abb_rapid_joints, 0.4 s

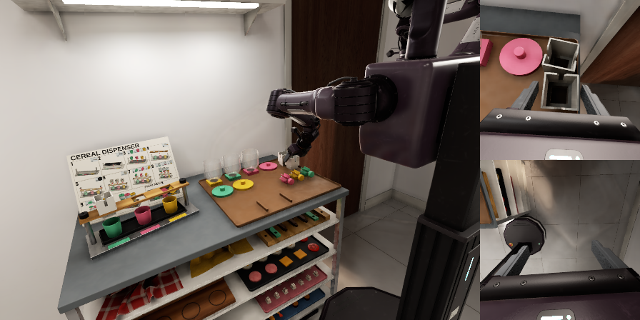R joints 7 144 -7 102 -78 52 97, 361 -470 1210, 0 0 -100, 7 -100 0, 110. L joints 86 5 -114 74 -51 -35 -24, 628 -21 865, 64 0 -77, 0 -100 0, 74. Torso joints 744. Base. Camera -355 761 1355, 84 -40 -36, -46 -89 -8
T_ROB_R: MoveAbsJ [7.3,143.8,-7.5,102.4,-77.9,52.3,97.1], vmax, fine, tool0;
T_ROB_R: g_MoveTo 110.0;
T_ROB_L: MoveAbsJ [86.1,4.9,-113.8,73.7,-50.6,-34.6,-24.1], vmax, fine, tool0;
T_ROB_L: g_MoveTo 74.3;
Set_torso [743.8];
Set_base [0.0,0.0,0.0];

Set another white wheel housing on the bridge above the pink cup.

T_ROB_L: g_MoveTo 49.3;
Set_base [0.0,0.2,0.0];
